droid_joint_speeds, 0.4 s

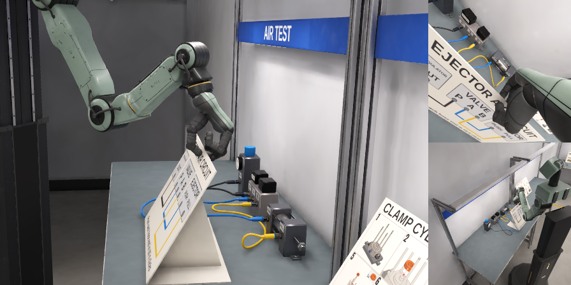R joints 12 27 101 1 -109 -48, 623 -129 242, -20 -41 -89, 80 45 -39, 0, tips 22 45 129, 25 65 131, 8 53 89, -13 48 80. Torso joints 830. Base. Camera 1143 -1322 565, -37 91 -21, 92 38 3

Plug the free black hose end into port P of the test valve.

[-0.02, -0.01, 0.03, -0.01, -0.01, 0.01, 1.00, 0.002, 0.014, -0.006, 0.004, -0.017, -0.010, 0.000, 0.000, -0.015, 0.000, 0.000, -0.013, 0.000, 0.000, 0.000, 0.000]
